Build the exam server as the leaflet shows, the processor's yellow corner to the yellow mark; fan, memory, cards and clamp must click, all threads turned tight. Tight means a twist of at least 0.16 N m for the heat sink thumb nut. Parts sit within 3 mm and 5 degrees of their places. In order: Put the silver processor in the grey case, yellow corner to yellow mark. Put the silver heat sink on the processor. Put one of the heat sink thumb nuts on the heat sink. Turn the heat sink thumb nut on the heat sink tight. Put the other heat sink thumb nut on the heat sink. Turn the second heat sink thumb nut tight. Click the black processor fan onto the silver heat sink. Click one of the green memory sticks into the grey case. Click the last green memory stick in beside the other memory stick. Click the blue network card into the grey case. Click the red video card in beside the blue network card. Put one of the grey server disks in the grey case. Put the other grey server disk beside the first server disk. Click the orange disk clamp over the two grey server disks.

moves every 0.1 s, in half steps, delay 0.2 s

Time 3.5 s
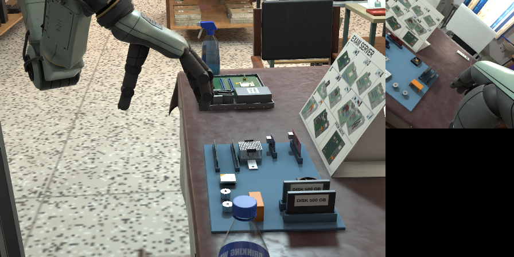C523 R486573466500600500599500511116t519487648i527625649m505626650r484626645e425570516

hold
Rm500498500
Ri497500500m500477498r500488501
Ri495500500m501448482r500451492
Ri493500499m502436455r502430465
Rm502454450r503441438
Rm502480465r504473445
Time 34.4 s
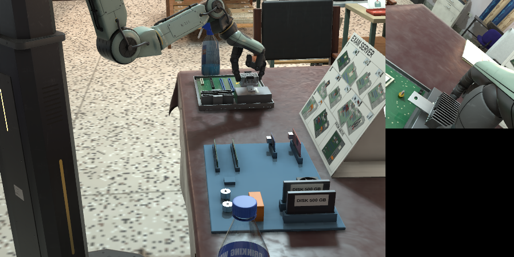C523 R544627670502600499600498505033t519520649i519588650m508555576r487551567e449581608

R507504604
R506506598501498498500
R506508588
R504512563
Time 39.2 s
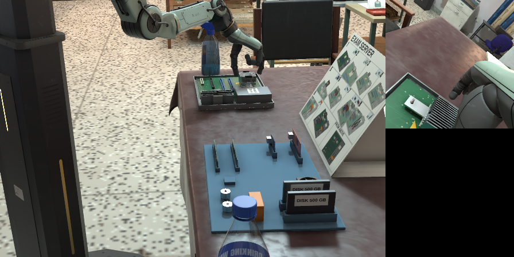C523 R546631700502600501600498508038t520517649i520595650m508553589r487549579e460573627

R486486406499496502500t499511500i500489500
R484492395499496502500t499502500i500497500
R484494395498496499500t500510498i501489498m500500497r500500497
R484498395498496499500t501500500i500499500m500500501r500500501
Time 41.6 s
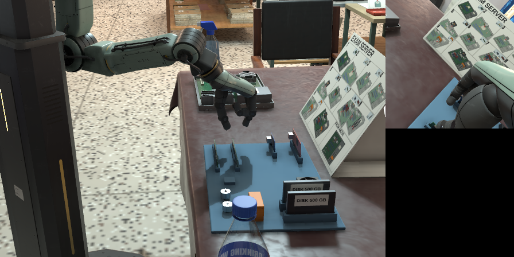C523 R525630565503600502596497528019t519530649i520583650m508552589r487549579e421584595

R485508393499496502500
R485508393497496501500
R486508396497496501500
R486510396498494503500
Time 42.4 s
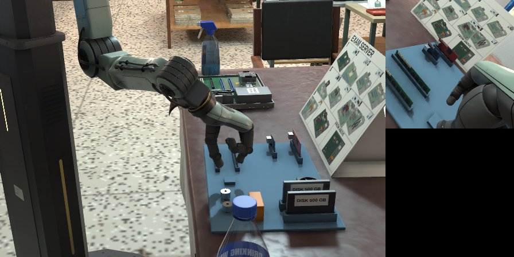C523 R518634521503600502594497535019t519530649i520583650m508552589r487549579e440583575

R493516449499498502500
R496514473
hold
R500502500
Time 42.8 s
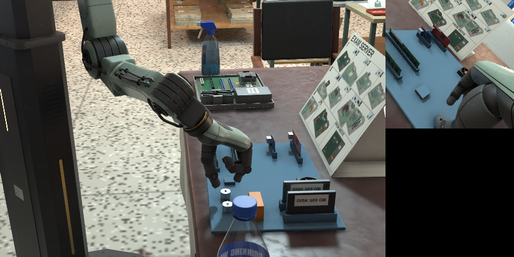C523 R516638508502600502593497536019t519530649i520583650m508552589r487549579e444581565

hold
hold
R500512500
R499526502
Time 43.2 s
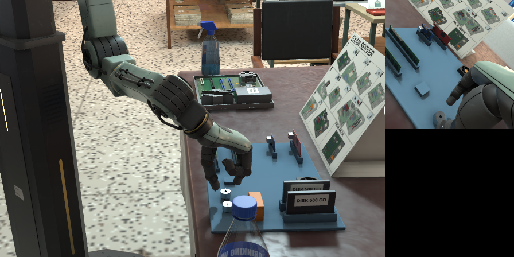C523 R516638509502600501593498536019t519530649i520583650m508552589r487549579e444581566

R499528502498500499500
R500524500
R500514500
hold
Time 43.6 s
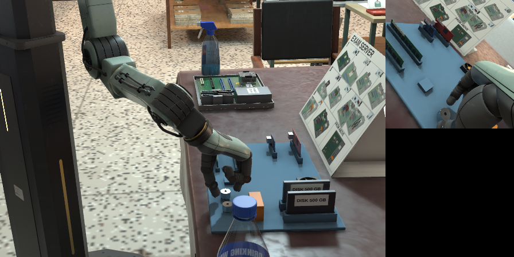C523 R516644509502600501593497536019t519530649i520583650m508552589r487549579e444581566

hold
Rt500505500i500496500
Rt500507500i500495500
Ri501494500
Rt500505500i501494500
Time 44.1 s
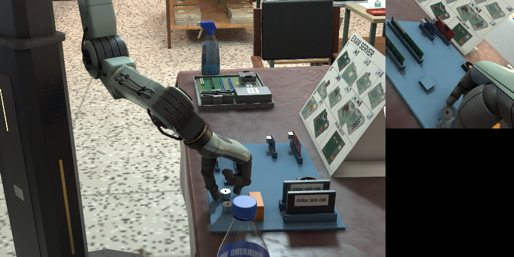C523 R516644509502600501593497536014t520533649i520580650m508552589r487549579e444581566

Rt500500499i501495500
Ri500495500
Rt500502500i500499500
Rt501508498i501495498m500500499r500500499
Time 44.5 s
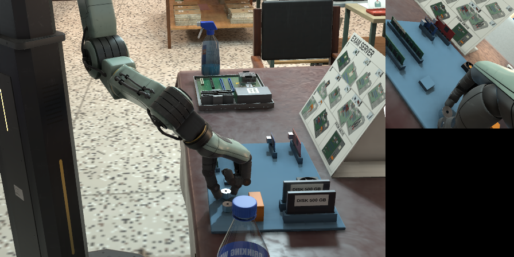C523 R516644509503600501593497536010t519534649i521574651m508552589r487549579e444581566

Rt501515497i502490497m500500496r500500496
Rt501518495i502485495
Rm500500496r500500496
Rm500500496r500500497
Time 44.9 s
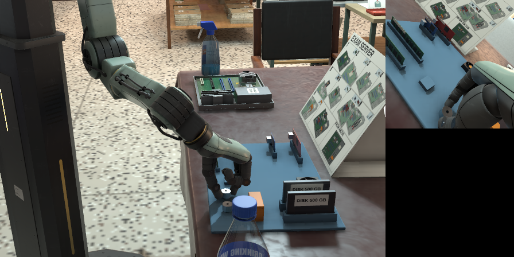C523 R516644509502600501593498536007t519537648i521573650m508552586r487549576e444581566

Rt502516496m500500496r500500497
Rm500500496r500501497
Rm500500496r500501497
hold
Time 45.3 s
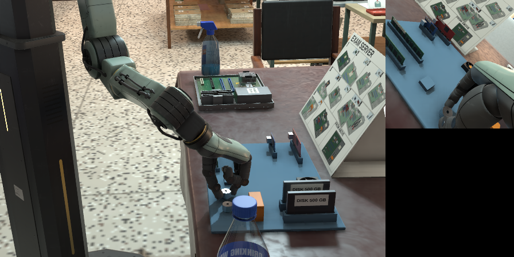C523 R516644509502600501593498536007t519537649i521573650m508553581r487549572e444581566

Rt503516495m500500497r500501497
hold
Rm500501498r500501498
R502492501
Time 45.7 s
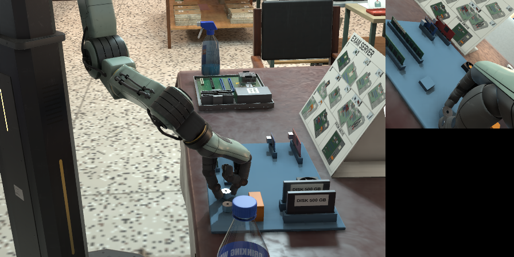C523 R516644509502600501593498536007t519537649i521573650m508553577r487550569e444581566

R501476503
R502466518
R506468545
R511474570500498500500
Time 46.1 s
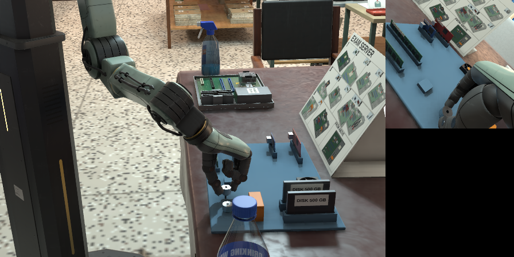C523 R516640510503600500593497536007t519538649i521573650m508554576r487551568e443581567

R512476590
R513478598502498501500
R512480600502496501500
R512482600
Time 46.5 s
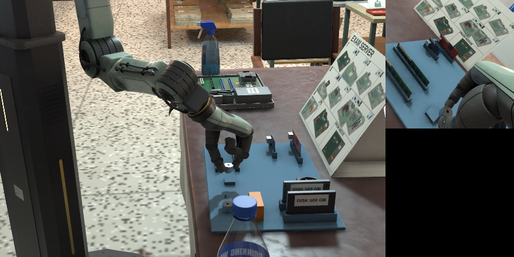C523 R519633532502600500593498537007t519538648i521573650m508554576r487551568e438584579

R515484599501498498500
R515484599
R514484601503498499500
R514486601503496499500
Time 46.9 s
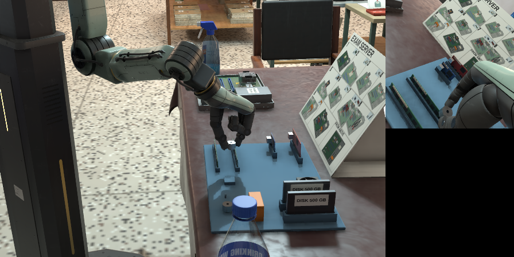C523 R522630551502600500592498539007t519538648i521573650m508554576r487551568e430585590

R514486601
R514486601501498498500
R514488601501496498500
R514488601
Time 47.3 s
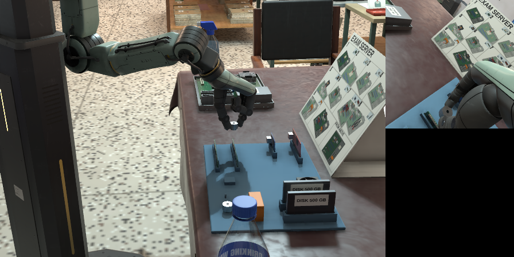C523 R525627574502600500591499540007t519538648i521573650m508554576r487551568e422584594

R515488599
R514490601503498499500
R514490601503496499500
R516490602
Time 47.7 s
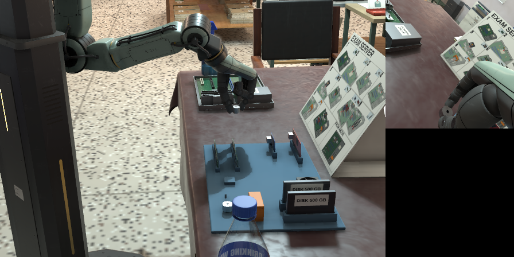C523 R528624597502600500591499542007t519538648i521573650m508554576r487551568e419584592

R516492602503498499500
R516492602503498499500
R516492602501496498500
R516494602
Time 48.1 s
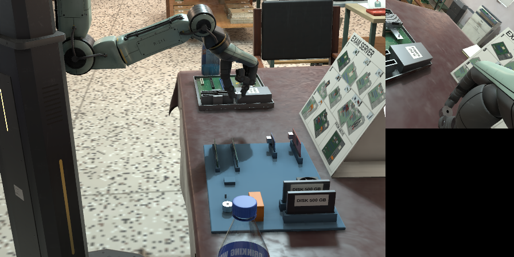C523 R532622622502600500590498544007t519538648i521573650m508554576r487551568e422585589

R516494602503498499500
R516494602503498499500
R516496602503496499500
R516496602
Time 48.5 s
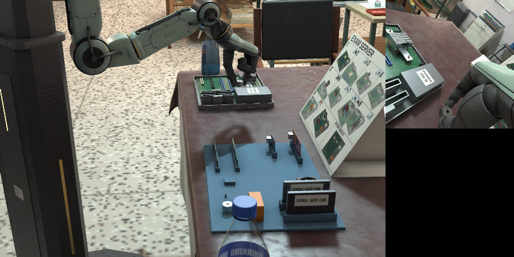C523 R534621642502600500589498545007t519538648i521573650m508554576r487551568e432585591

R517496600
R516498602501498498500
R516500602501496498500
R516502602
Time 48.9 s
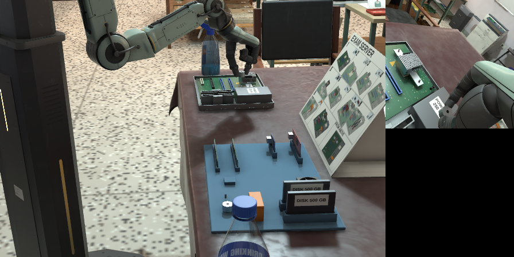C523 R538620665502600500588498547007t519538648i521573650m508554576r487551568e443583599

R516504602502498501500
R516506602502498501500
R516508602501496498500
R515512599
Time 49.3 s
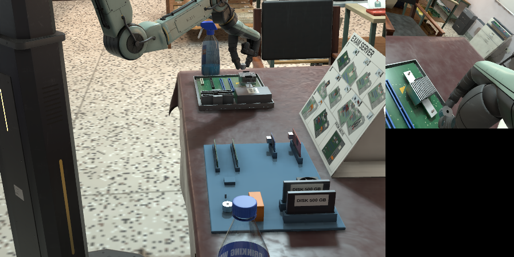C523 R541621691502600500587498549007t519538648i521573650m508554576r487551568e453579612

R514518597503498499500
R513528591503498499500
R513540581
R509544559501498498500
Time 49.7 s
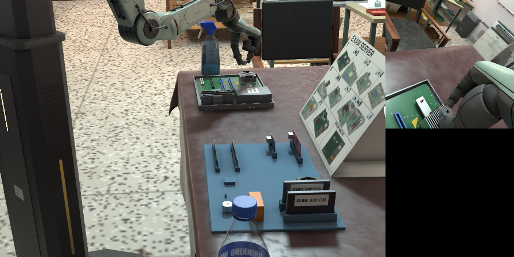C523 R544626710502600501587498550007t519538648i521573650m508554576r487551568e462572626

R505540528
R503528507
R503514499
R501502498
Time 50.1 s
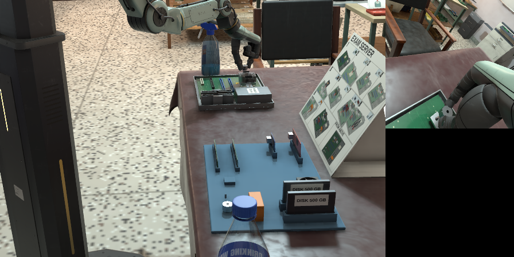C523 R545634719502600501586498551007t519538648i521573650m508554576r487551568e465568633

hold
hold
R501502498
R501504498
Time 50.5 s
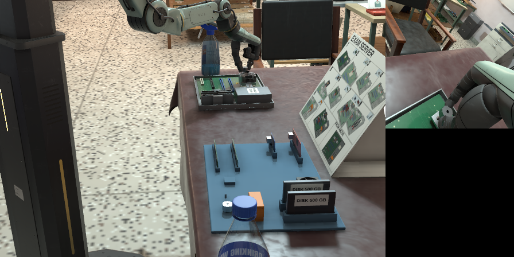C523 R545634718503600501586497551007t519538648i521573650m508554576r487551568e465568633

R500504500
R500504500
R500506500
R500506500
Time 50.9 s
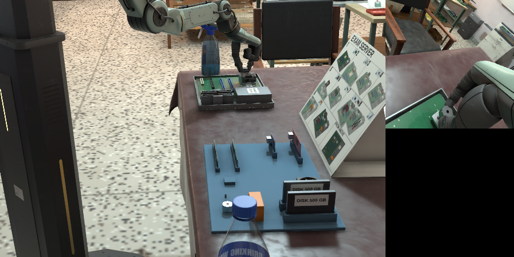C523 R545635718503600501586497551007t519538648i521573650m508554576r487551568e465568633

R500506500
R500510500
R500512500
R500512500
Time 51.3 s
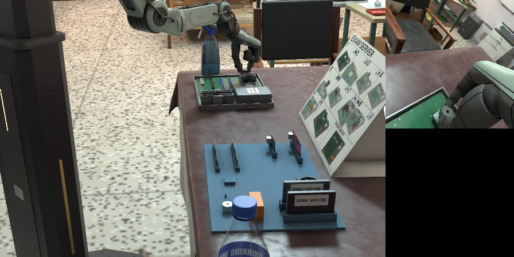C523 R545638718502600501586497551007t519538648i521573650m508554576r487551568e465568633

hold
hold
hold
hold
hold
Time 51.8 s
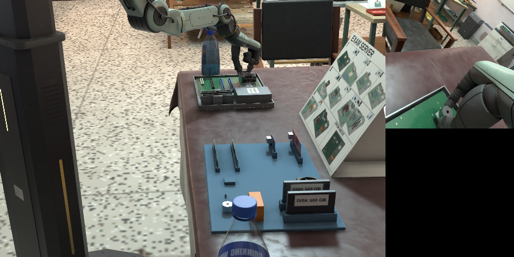C523 R545639718503600501586497551007t519537649i521573650m508554576r487551568e465568633

R500502500500522500500
R500502500500544500500
R500502500500550500500
R500502500497540501500t501508498i501492498
R500502500497520501500t500501500i500499500
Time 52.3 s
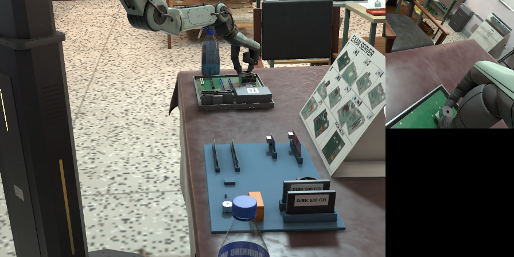C523 R545639718503600501595497532007t519537648i521573650m508554576r487551568e465566638

Rt501500500i500501500
Rt501500500
R500500500500500500500t501499500i500501500
Ri500501500
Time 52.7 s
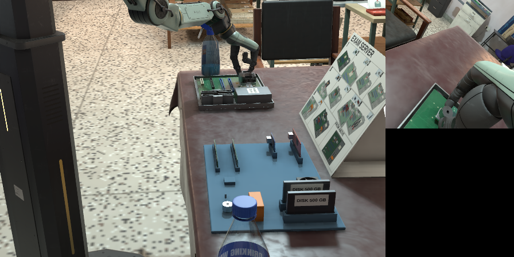C523 R545639718502600500598498518009t519536649i521575650m508554576r487551568e465564640

R500500500t500496500i499504500
hold
Rm500500502r500499502
Rt501500500m500499506r500498506
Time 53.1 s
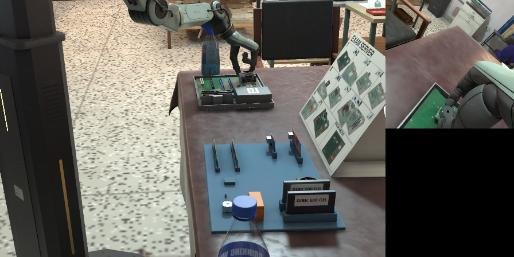C523 R545639718503600500598498518015t519533649i520578650m508554576r487551568e465564640

Rt500501500i500501500m500499504r500499506
Rm500499508r500499507
R493500493r500499506
R479502474m499500506
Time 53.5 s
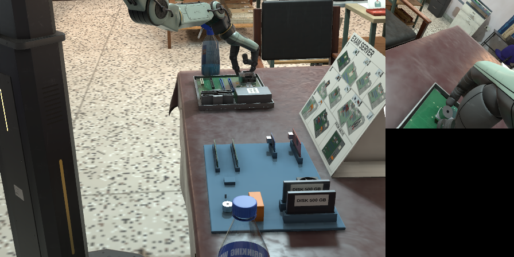C523 R545639718503600500598498518015t519533649i520580650m508552582r487549575e465564640

R467506466
R465504477m500500503r500500501
R470502494i500496499m500500502
R475500512
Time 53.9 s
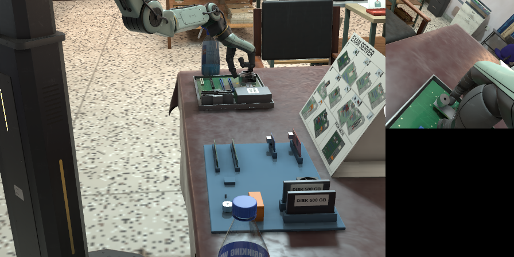C523 R539639712503600500598497518016t519533649i520582651m508552589r487548579e460570633

R480500525
R490500539i500496499
R503500550i500497500
R520502549
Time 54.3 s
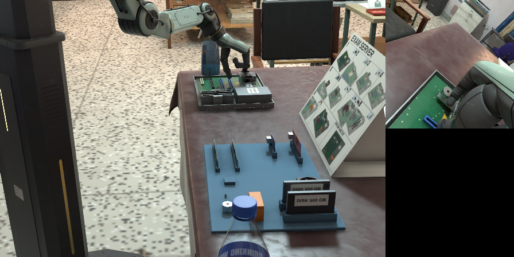C523 R536639715503600500599497517011t519533649i521574649m508552589r487548579e458570635

R531506528i498508502
R537502503i499508502
R527496485
R515496474
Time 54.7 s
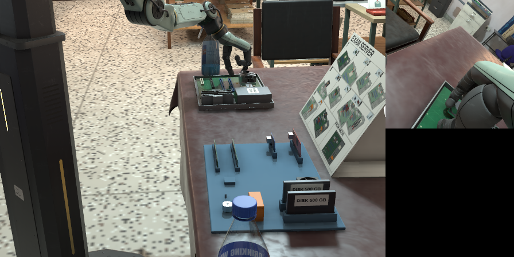C523 R541640722502600500598498518014t519533649i520578650m508552590r487548579e464564642

R501502469
R491502467i499499499
R482502469i500496499
R476500479i500494498
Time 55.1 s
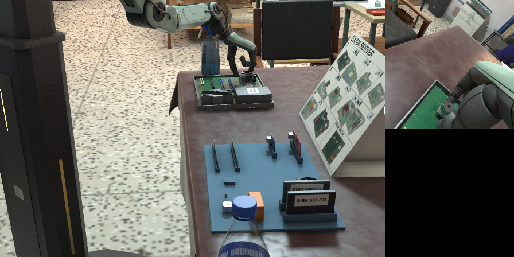C523 R542640715503600500598497518017t519533649i520584651m508552590r487548579e462567636

R472498495
R473500511i500496499
R480502523
R492500533
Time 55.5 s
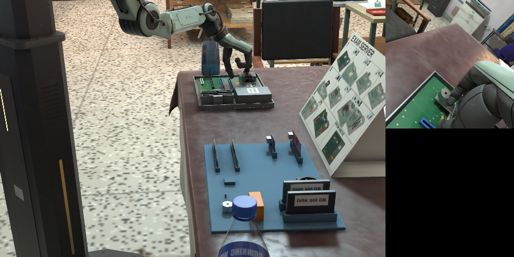C523 R536639714503600500598497518014t519533649i520578649m508552589r487548579e458571633

R505500539
R521502536i499504501
R532502524i498507502
R533502508i498509502
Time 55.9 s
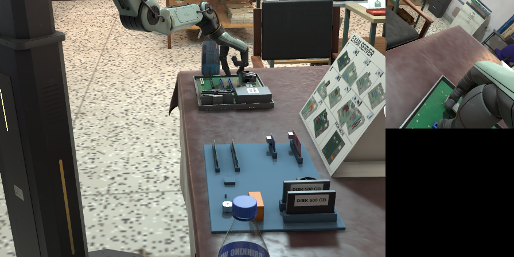C523 R537639720503600500598497518011t519533649i521572648m508552589r487548579e461566639

R528500490i498509502
R521498476i498508501
R509500465
R495500465
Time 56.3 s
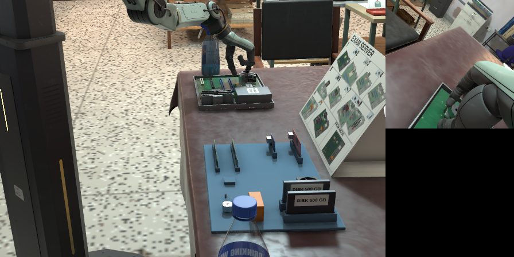C523 R542640720503600500598498519016t519533649i520582651m508552590r487548579e464564641

R485500468i500499500
R478500478i500497499
R474500492500500500500i500496499
R474500507i500496499
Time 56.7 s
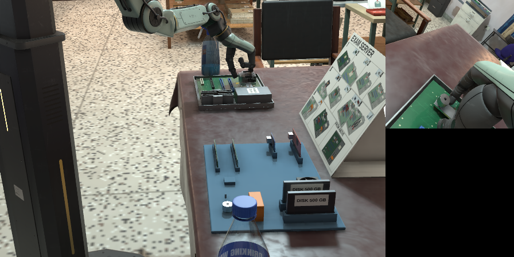C523 R539640713503600500598497518016t519533649i520584650m508552590r487548579e460570633

R479500520i500495500
R487500534i500494500
R500500543i500498500
R519502544
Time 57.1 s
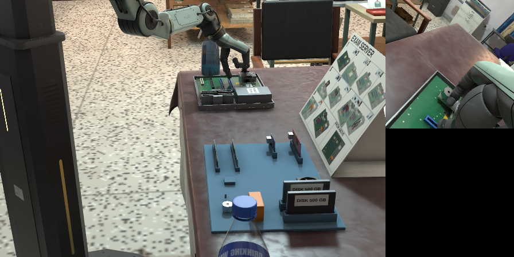C523 R535639716503600500598497518012t519533649i521575650m508552589r487548579e458570635

R531502528i499506501
R535500509i499507501
R530498491i499507501
R520498477i499506501
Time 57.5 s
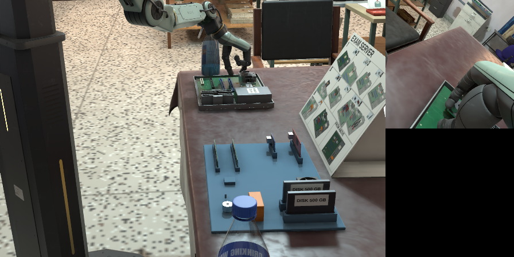C523 R540640722502600500598498518013t519533649i521577650m508552590r487548579e463564642

R508500470i499504500
R496500466
R486502467i499498499
R478500475i500496500
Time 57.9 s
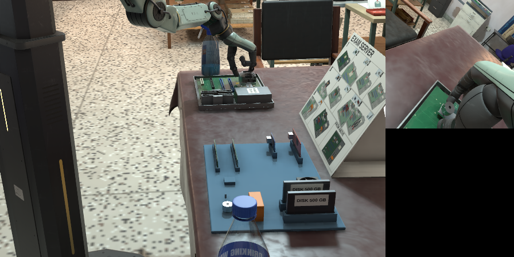C523 R542639715502600500598497518017t519533649i520585650m508552590r487548579e463567637

R480500487i500495500
R491500496i500495500
Ri500495499
hold
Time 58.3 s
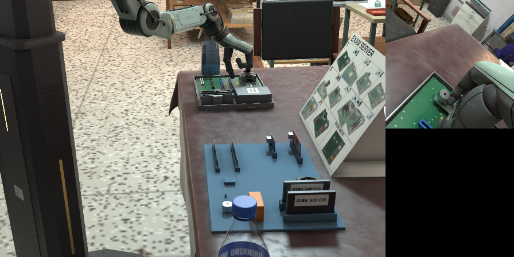C523 R539639712503600500598497518015t519533649i520581651m508552589r487548579e459571633

R500500500i500497499
R492500504
R482500512
R479500520
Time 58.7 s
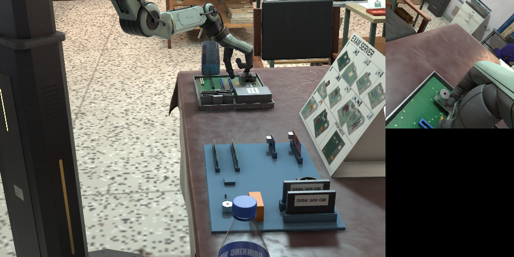C523 R538640712503600500598497518014t519533649i520580650m508552589r487548579e459571633

R487500534
R498500547
R516502544i499505501
R531504528i498508502
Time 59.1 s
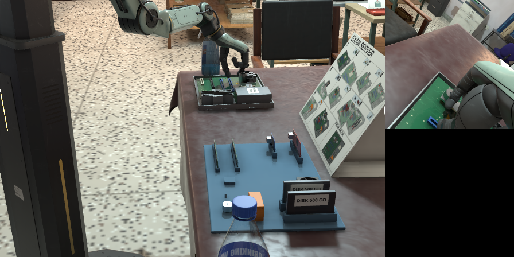C523 R536639719503600500598497518011t519533649i521572648m508552589r487548579e459568637

R537502510i498509502
R530498491i498508502
R518498476i499506501
R506500470
